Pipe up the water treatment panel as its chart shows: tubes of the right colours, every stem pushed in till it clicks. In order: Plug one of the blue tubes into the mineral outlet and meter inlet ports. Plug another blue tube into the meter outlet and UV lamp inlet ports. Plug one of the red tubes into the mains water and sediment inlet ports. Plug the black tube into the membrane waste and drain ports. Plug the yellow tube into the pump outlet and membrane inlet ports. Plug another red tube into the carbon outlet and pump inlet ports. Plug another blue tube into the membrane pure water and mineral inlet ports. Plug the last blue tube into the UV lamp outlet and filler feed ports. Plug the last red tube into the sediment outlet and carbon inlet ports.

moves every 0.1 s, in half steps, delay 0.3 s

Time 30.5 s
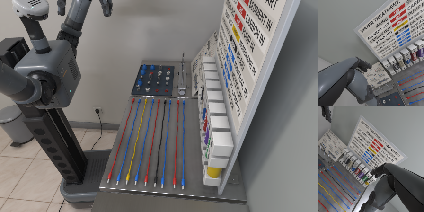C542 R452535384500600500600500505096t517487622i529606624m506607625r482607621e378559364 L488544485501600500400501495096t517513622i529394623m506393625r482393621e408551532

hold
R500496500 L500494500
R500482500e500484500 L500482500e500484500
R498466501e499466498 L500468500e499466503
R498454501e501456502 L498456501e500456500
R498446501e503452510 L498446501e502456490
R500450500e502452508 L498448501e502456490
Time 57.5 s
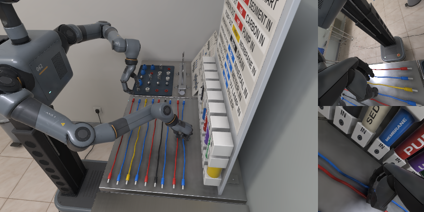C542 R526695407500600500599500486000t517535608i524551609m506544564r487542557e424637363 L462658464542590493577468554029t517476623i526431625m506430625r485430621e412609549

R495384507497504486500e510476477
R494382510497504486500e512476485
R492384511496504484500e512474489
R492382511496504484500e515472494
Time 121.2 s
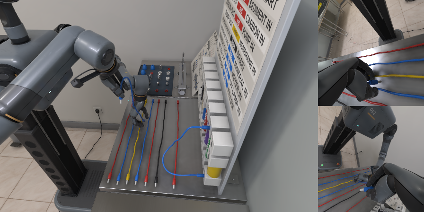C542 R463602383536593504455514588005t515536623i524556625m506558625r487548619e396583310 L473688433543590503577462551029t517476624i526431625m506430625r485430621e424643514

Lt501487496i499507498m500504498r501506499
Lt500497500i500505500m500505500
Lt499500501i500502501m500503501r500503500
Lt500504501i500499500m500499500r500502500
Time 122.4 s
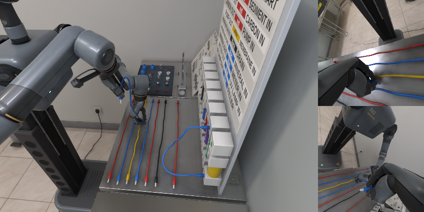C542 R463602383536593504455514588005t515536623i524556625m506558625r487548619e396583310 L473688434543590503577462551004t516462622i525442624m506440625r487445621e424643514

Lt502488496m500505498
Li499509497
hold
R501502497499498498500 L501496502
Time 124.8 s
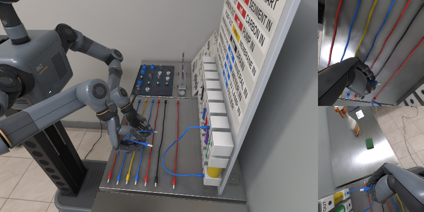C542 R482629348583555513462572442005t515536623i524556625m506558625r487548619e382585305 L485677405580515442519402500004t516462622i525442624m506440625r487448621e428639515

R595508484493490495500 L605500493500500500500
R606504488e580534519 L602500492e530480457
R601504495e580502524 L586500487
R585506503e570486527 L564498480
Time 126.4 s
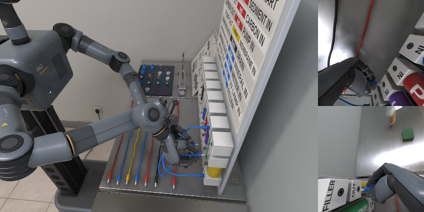C542 R526644347584549523483564425005t515536623i524556625m506558625r487548619e411597317 L529678386578512438514401499004t516462622i524442624m506440625r487448621e444628483

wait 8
R501500502499506498500 L504498498500498500500
R504504503500512496500 L507498496500496500500
R508506503500516496500 L512498496498496501500
R513506502500516496500 L515500494498496501500
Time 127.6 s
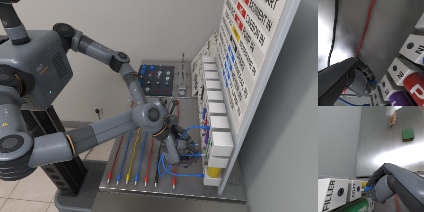C542 R526644347584549523483564425005t515536623i524556625m506558625r487548619e411597317 L529678385578512438514401499004t516462622i524442624m506440625r487448621e444628483

R513504502 L513500495500496500500
R511502499 L512500496
R506500499 L508498498
R504500500 L506498499
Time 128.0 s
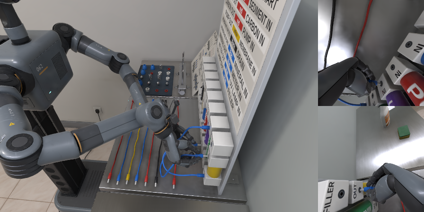C542 R528646347588546513477565427005t515536623i524556625m506558625r487548619e414599320 L532678384580512441515401500004t516462622i524442624m506440625r487448621e444628479

R504500500
hold
L503500501
hold
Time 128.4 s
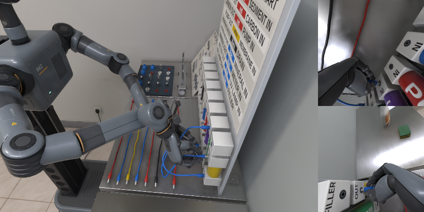C542 R530646347588546513477565427004t515536623i524556625m506558625r487548619e415600321 L533678384580512441515401500004t516462622i525442624m506440625r487448621e444627477

hold
R505500502499502498500t505527488i499482492m500490495r500499500 L506500499t504475489i499517494m500510496
R510500502t506529487i498481492m500489495 L511500499t505473487i499518492m500511495
R512500501 L511498499t505473487
R513502500t506529487r500499500 L512498498t505473487i498519492
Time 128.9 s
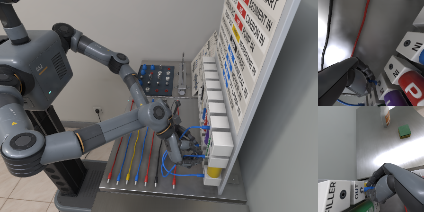C542 R530646347588546513477565427004t515536623i524556625m506558625r487548619e415600321 L533678384580512441515401500004t516462622i525442624m506440625r487448621e444627477

L512500498
Rt506530486i498480491m500488495r500499499
hold
hold
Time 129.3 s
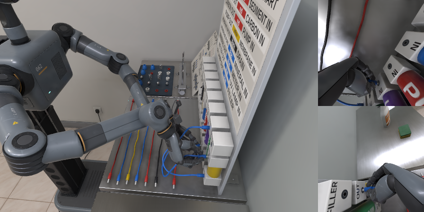C542 R531646346588546512477565427004t514537623i524556625m506558625r487547620e416600322 L535678384580512441515401500003t516461622i524442624m506440625r487448621e444627476

hold
hold
L511498499
L515498499
L521500498
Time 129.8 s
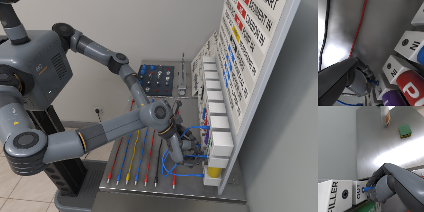C542 R531646346588546512476565427003t514537623i524556625m506558625r487546619e416600322 L535678384580512441515401500003t515461622i524442625m506440625r487448621e444626475

L528498497
L529498499
L524498499
L524498499
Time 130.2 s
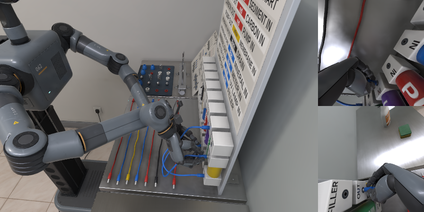C542 R531646347588545512477565427003t514537623i524556625m506558625r487546619e416601322 L536678384580512441515401500003t515460622i524442625m506439625r487448621e444626474

hold
hold
R512504501 L520500499
R516504501 L517500498
R523504501 L512500498
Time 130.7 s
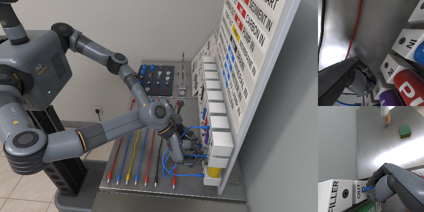C542 R531645347588545512477565427003t514537623i524556625m506558625r487546619e417601322 L537678384580513441515401500002t513459621i524444624m506438625r487448621e444625472

R528504501 L506500499
R530504502 L506500499
R529506503 L505500497
R522506504 L504500500
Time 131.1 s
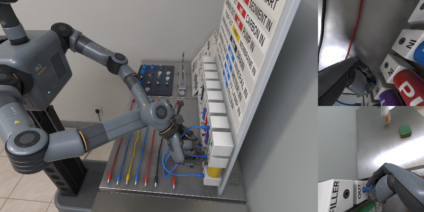C542 R532646346588546512476565427003t513537622i524556625m506558625r487546619e417601323 L537678384580513441515401499002t513459621i524443624m506438626r487448621e444625472

R522506504
R522506504500498500500 L506502499
hold
hold
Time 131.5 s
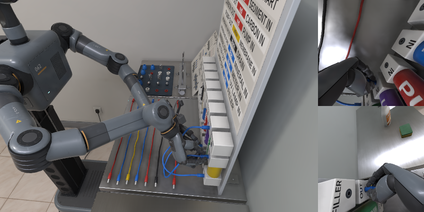C542 R533646346588546512476565428003t512538622i524555625m506558626r487546619e418601324 L537677384580512441515401499002t514459621i524443625m506437626r487448621e444625473

R518506504
R513504504 L503502501
R506502503 L498500501
R499502503 L494500501
R495500503 L494500501
R493500504 L492498502
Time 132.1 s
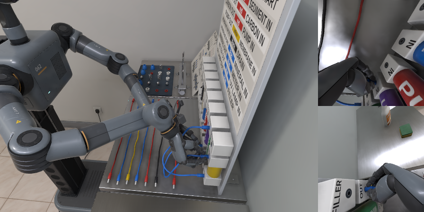C542 R533646346588546512476565427003t512538622i524556625m506558626r487546619e418601324 L537677384580512441515401500002t514459621i524443625m506437626r487448621e444625474

R493500504
R492500502500500500500 L494498501
hold
hold
